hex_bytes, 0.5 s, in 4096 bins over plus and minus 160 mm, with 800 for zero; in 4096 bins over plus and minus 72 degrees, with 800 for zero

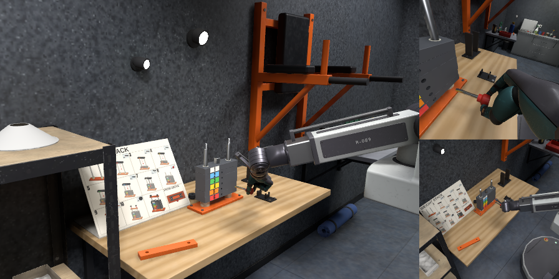R 177 491 1307, -32 89 32, 69 -1 72, 3, tips 15 31 122, 16 65 123, 7 33 70, -8 28 64, -17 31 56. Base. Camera 586, 0 21 98, 100 -2 0

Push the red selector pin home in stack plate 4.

8016F87BB800800800FFF800800800800800800800800800800800800800800800800800800
